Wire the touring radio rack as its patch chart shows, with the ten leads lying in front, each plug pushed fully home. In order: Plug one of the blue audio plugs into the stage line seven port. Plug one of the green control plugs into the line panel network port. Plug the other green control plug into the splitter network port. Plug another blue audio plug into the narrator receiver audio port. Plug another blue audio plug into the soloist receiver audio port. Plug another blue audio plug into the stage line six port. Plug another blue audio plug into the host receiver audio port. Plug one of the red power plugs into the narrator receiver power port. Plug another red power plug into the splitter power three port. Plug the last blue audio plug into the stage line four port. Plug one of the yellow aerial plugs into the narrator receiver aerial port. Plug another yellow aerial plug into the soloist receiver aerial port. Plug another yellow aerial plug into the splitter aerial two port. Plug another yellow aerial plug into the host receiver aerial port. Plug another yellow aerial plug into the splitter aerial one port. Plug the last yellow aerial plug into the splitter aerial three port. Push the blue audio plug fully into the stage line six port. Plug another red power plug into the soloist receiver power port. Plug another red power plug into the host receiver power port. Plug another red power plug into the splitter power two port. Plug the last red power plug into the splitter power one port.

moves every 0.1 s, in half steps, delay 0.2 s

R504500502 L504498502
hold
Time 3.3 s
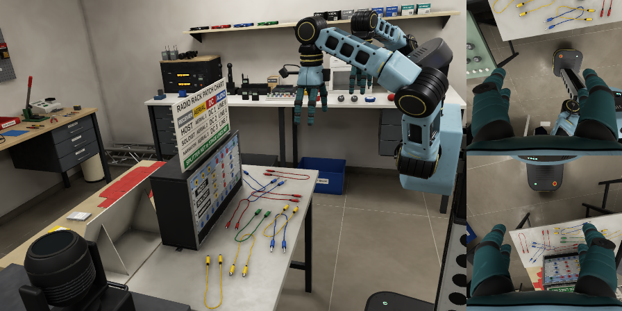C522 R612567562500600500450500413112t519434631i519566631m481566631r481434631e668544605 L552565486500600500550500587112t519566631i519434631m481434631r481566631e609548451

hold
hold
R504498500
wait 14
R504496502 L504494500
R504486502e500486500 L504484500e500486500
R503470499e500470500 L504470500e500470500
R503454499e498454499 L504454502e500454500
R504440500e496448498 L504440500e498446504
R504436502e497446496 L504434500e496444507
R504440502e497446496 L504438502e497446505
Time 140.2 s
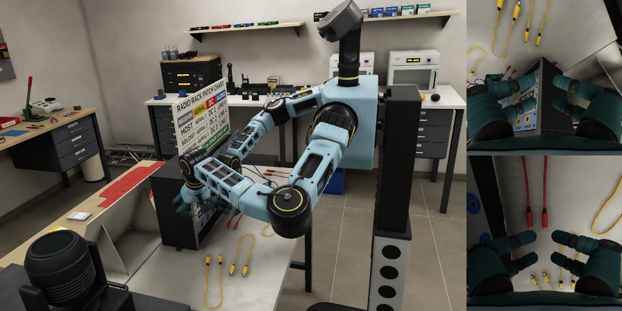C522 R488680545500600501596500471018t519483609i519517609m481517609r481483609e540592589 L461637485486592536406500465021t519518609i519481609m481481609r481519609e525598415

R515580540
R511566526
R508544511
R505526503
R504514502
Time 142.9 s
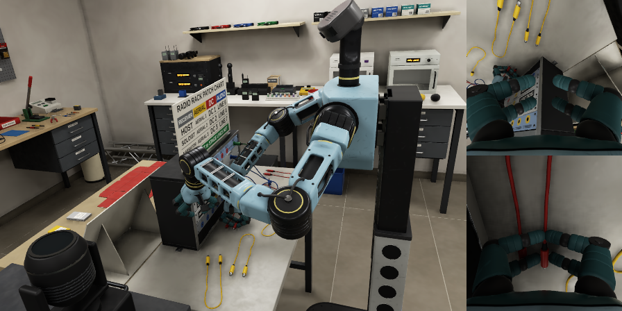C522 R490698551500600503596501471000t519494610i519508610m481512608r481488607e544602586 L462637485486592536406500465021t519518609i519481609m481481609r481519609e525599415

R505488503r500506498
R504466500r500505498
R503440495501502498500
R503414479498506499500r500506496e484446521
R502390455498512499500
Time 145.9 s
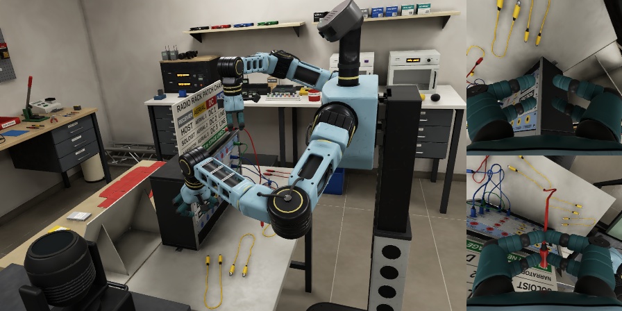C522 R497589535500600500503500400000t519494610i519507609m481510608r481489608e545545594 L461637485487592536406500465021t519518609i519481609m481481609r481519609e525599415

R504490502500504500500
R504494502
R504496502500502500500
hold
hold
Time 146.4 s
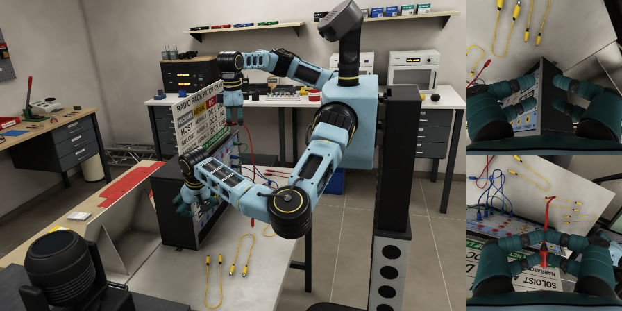C522 R497587535500600500499500400000t519494610i519507609m481510608r481489608e545544594 L461637485487592536406500465021t519518609i519481609m481481609r481519609e525599415

hold
hold
hold
hold
hold
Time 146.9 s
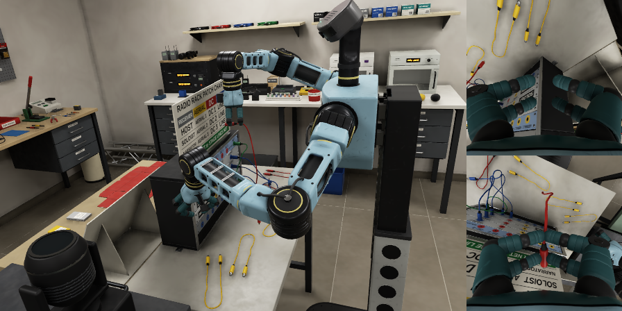C522 R497587535500600500498500400000t519494610i519507609m481510608r481489608e545544594 L461637485487592536406500465021t519518609i519481609m481481609r481519609e525599415

hold
hold
hold
hold
hold
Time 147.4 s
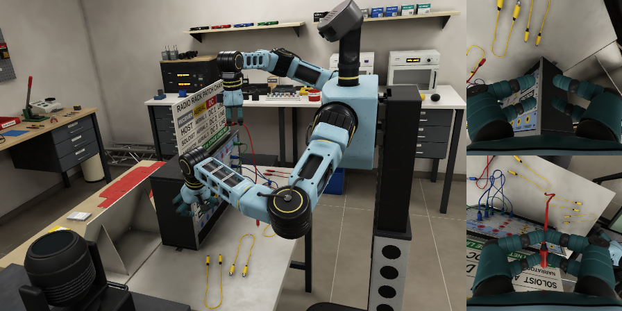C522 R497587535500600500498500400000t519494610i519507609m481510608r481489608e545544594 L461637485487592536406500465021t519518609i519481609m481481609r481519609e525599415

hold
hold
hold
hold
hold
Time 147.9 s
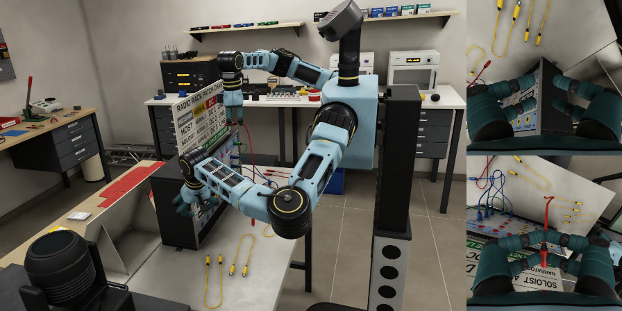C522 R497587535500600500498500400000t519494610i519507609m481510608r481489608e545544594 L461637485487592536406500465021t519518609i519481609m481481609r481519609e525599415

hold
hold
hold
hold
hold
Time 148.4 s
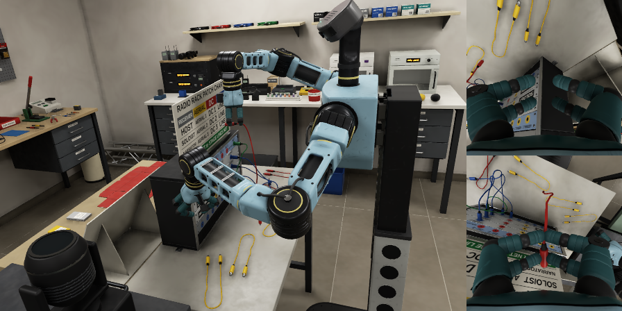C522 R497587535500600500498500400000t519494610i519507609m481510608r481489608e545544594 L461637485487592536406500465021t519518609i519481609m481481609r481519609e525599415

hold
hold
hold
hold
hold
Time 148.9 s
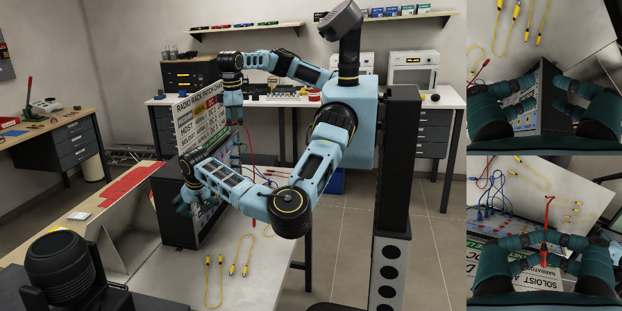C522 R497587535500600500498500400000t519494610i519507609m481510608r481489608e545544594 L461637485487592536406500465021t519518609i519481609m481481609r481519609e525599415

hold
hold
hold
hold
hold
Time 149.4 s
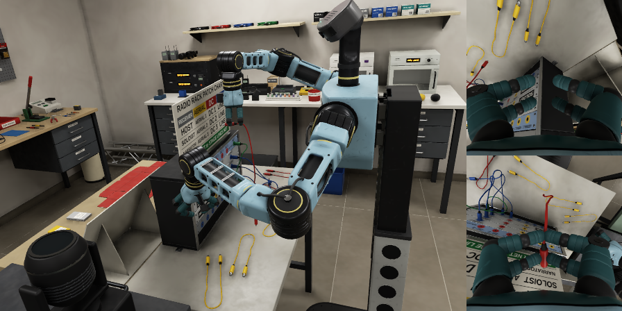C522 R497587535500600500498500400000t519494610i519507609m481510608r481489608e545544594 L461637485487592536406500465021t519518609i519481609m481481609r481519609e525599415

hold
hold
hold
R485504503
R468510505
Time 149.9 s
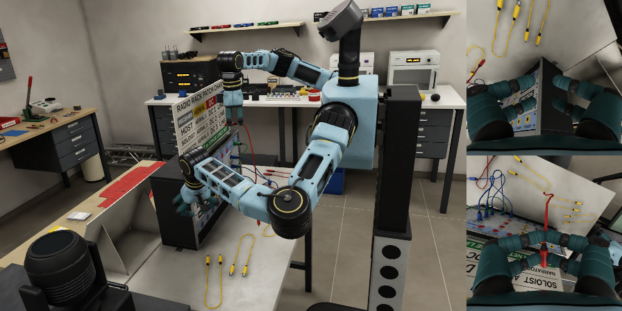C522 R497587535500600500498500400000t519494610i519507609m481510608r481489608e545544594 L461637485487592536406500465021t519518609i519481609m481481609r481519609e525599415

R456522510
R457536513
R466544516
R477546517e493520501
R489546521e495518509
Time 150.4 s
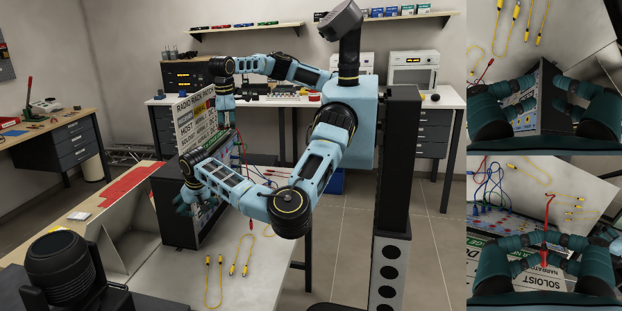C522 R489592537501600500498500400000t519494610i519507609m481510608r481489608e543548591 L461637485487592536406500465021t519518609i519481609m481481609r481519609e525599415

R496546525e498518517
R504546527e500520525
R507546529e502522530
R512546532e504520534
R518546535e504518534
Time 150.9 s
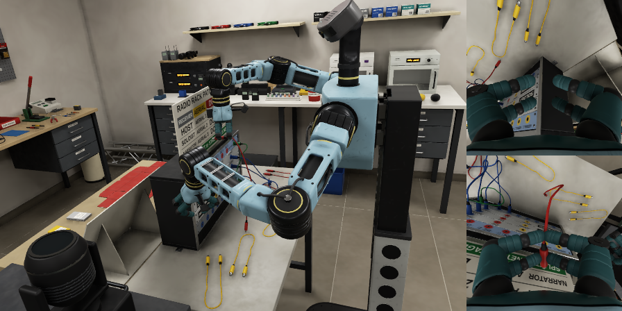C522 R487603541500600500498500400000t519494610i519507609m481510608r481489608e542552595 L461637485487592536406500465021t519518609i519481609m481481609r481519609e525599415

R521546537e509518539
R526550539e513516543
R537562554500502500500
R548576567500506500500
R557596579499516502500
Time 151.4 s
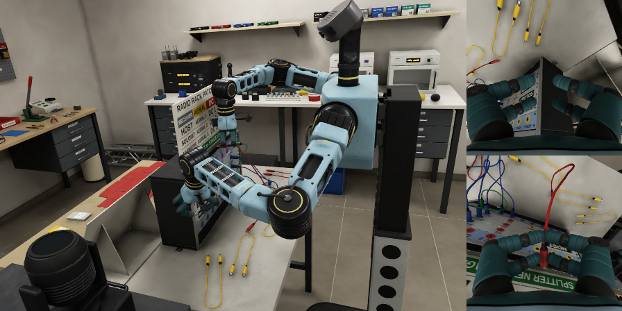C522 R491614550500600500498500400000t519494610i519507609m481510608r481489608e545556605 L461637485487592536406500465021t519518609i519481609m481481609r481519609e525599415

R561610581499524502500
R554624577501530503500e539548567
R539634571503532504500e531548548
R520640563503532504500e520556531
R502642558502530505500e508562515
